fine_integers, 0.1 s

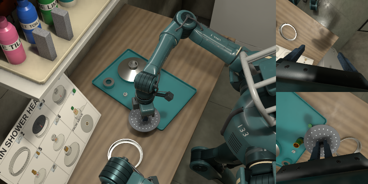R 441 -65 82, 1 0 -100, -29 96 0, 13. L 471 332 261, 0 0 -100, 0 100 0, 110. Base. Camera 382 638 1221, 7 -58 -81, -99 -10 -1
44088,-6470,8238,-4590,31007,-25,1274,47105,33207,26092,-14,31411,5,11000,0,0,0

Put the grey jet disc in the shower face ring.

46306,-1809,7658,-4760,30919,-16,0,47092,33203,26101,-12,31413,-7,11000,-23,1,0
